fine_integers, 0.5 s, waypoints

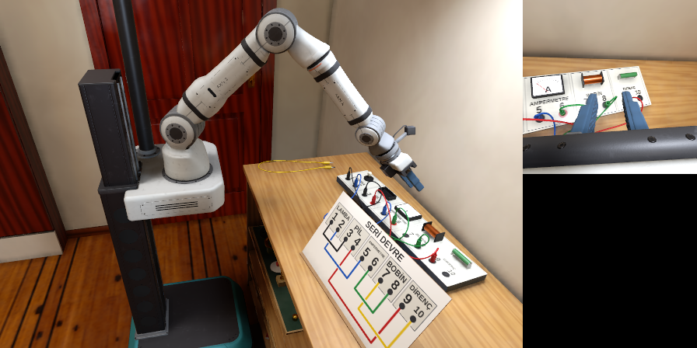R 721 -259 238, 64 -27 -71, -4 -94 33, 32. Base. Camera 85 -1037 817, 18 83 -53, 98 -20 2
72072,-25894,23803,26399,1126,9733,3245,0,0,0

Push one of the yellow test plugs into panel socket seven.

69922,-12287,23806,25394,9396,7436,3245,14,1,-1
